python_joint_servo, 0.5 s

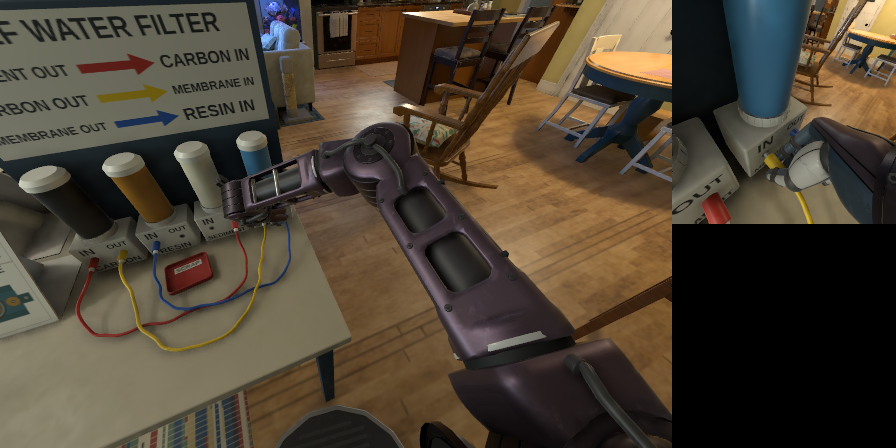R joints 100 1 -121 77 -112 68 -25, 605 63 48, 31 38 -87, 54 -82 -17, 9, tips 15 27 105, 15 51 107, 4 45 102, -8 32 50, -17 32 46. Torso joints 573. Base. Camera 129 -19 495, 68 -16 -72, -23 -97 0
arm.servo_j([1.745, 0.012, -2.106, 1.339, -1.960, 1.181, -0.444])
arm.gripper.move(0.009)
arm.move_thumb(0.015, 0.027, 0.105)
arm.move_index(0.015, 0.051, 0.107)
arm.move_middle(0.004, 0.045, 0.102)
arm.move_ring(-0.008, 0.032, 0.050)
arm.move_little(-0.017, 0.032, 0.046)
torso.move(0.573)
base.move(0.000, 0.000, 0.000)

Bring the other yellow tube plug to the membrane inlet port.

arm.servo_j([1.746, 0.006, -2.104, 1.340, -1.961, 1.184, -0.438])
arm.gripper.move(0.013)
arm.move_thumb(0.016, 0.023, 0.105)
arm.move_index(0.014, 0.055, 0.107)
arm.move_middle(0.004, 0.049, 0.102)
arm.move_little(-0.018, 0.032, 0.047)
